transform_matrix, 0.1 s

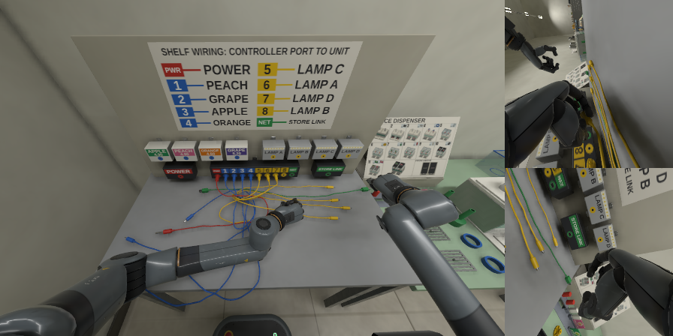R 477 -468 143, 26 -53 -81, 96 21 17, 16, tips 17 24 107, 26 68 109, 6 44 75, -13 41 67. L 505 -162 43, 85 -11 -51, 3 99 -16, 0, tips 6 -40 106, 24 -50 110, 6 -44 66, -13 -42 58. Base. Camera 132 -2 621, 71 -2 -70, -3 -100 0
right matrix: -0.080 0.962 0.261 0.477 0.824 0.211 -0.526 -0.468 -0.561 0.173 -0.809 0.143; gripper: 0.016; thumb: 0.017 0.024 0.107; index: 0.026 0.068 0.109; middle: 0.006 0.044 0.075; ring: -0.013 0.041 0.067
left matrix: -0.521 0.030 0.853 0.505 -0.117 0.987 -0.106 -0.162 -0.845 -0.155 -0.511 0.043; gripper: 0.000; thumb: 0.006 -0.040 0.106; index: 0.024 -0.050 0.110; middle: 0.006 -0.044 0.066; ring: -0.013 -0.042 0.058
base: 0.000 0.000 0.000

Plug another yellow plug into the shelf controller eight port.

right thumb: 0.017 0.023 0.108
left matrix: -0.575 -0.017 0.818 0.470 -0.171 0.980 -0.100 -0.165 -0.800 -0.197 -0.566 0.039; thumb: 0.020 -0.055 0.099; index: 0.023 -0.035 0.098; middle: 0.006 -0.044 0.065; ring: -0.014 -0.042 0.058
